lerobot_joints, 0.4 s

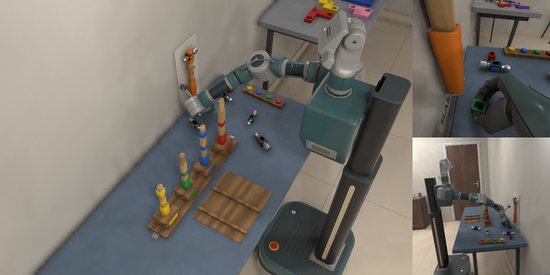R joints 78 2 -119 49 -117 89 -3, 670 -100 18, 48 -15 -86, -31 -95 0, 20, tips 15 31 123, 24 66 125, 6 66 125, -9 40 58, -21 41 52. Torso joints 619. Base. Camera -137 971 1304, 39 -54 -74, -83 -55 -4
{"j1.pos": 78.1, "j2.pos": 1.9, "j3.pos": -119.3, "j4.pos": 49.2, "j5.pos": -117.4, "j6.pos": 88.9, "j7.pos": -2.8, "grip.pos": 20, "thumb_x.pos": 15.4, "thumb_y.pos": 31.3, "thumb_z.pos": 123.3, "index_x.pos": 23.7, "index_y.pos": 65.9, "index_z.pos": 124.9, "middle_x.pos": 6.3, "middle_y.pos": 65.9, "middle_z.pos": 124.6, "ring_x.pos": -9.4, "ring_y.pos": 40.5, "ring_z.pos": 57.7, "little_x.pos": -21.3, "little_y.pos": 40.5, "little_z.pos": 52.5, "t1.pos": 618.7, "forward.pos": 0.0, "left.pos": 0.0, "turn_left.pos": 0.0}

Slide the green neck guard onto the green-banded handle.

{"j1.pos": 81.4, "j2.pos": 2.0, "j3.pos": -118.6, "j4.pos": 53.5, "j5.pos": -116.2, "j6.pos": 93.1, "j7.pos": -2.1, "grip.pos": 5, "thumb_x.pos": 16.4, "thumb_y.pos": 45.3, "thumb_z.pos": 119.3, "index_x.pos": 23.0, "index_y.pos": 59.6, "index_z.pos": 123.0, "middle_x.pos": 6.0, "middle_y.pos": 59.2, "middle_z.pos": 122.5, "ring_x.pos": -10.4, "ring_y.pos": 41.5, "ring_z.pos": 56.7, "little_x.pos": -21.3, "little_y.pos": 41.5, "little_z.pos": 51.5, "t1.pos": 618.8, "forward.pos": -0.1, "left.pos": 0.1, "turn_left.pos": 0.0}
